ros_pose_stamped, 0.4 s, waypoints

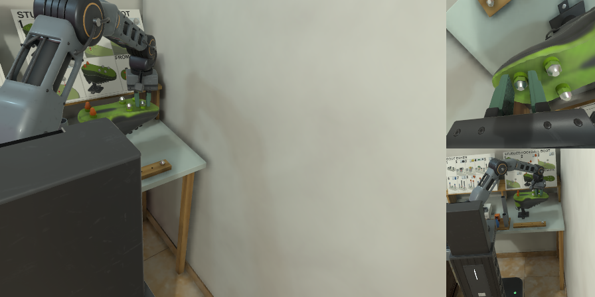R 390 -430 213, -1 0 -100, 38 92 0, 24. Base. Camera -442 12 689, 57 -60 -57, -65 -75 14
pose: {position: {x: 0.3899, y: -0.4299, z: 0.2134}, orientation: {x: -0.194, y: -0.981, z: 0.001, w: 0.004}}
gripper: {position: 0.0244}
base: {forward: 0.0000, left: 0.0000, turn_left: 0.000}

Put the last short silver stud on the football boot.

pose: {position: {x: 0.3785, y: -0.4302, z: 0.2326}, orientation: {x: -0.077, y: -0.997, z: 0.001, w: 0.004}}
gripper: {position: 0.0284}
